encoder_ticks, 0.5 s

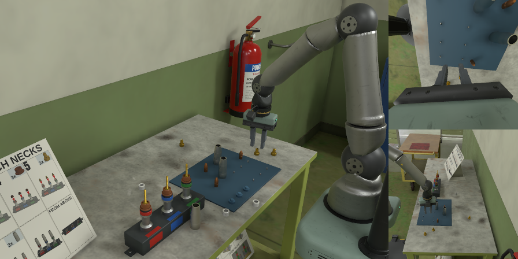R joints 9 9 0 128 -3 42 -108, 406 -62 919, 0 -3 -100, 98 19 0, 26. Torso joints 461. Base. Camera -137 1035 1525, 55 -72 -42, -79 -61 2
2147,2151,2050,3507,2019,2529,820,26,461,0,0,2048

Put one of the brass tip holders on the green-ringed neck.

2335,2231,2040,3472,2047,2485,336,26,461,0,0,2048
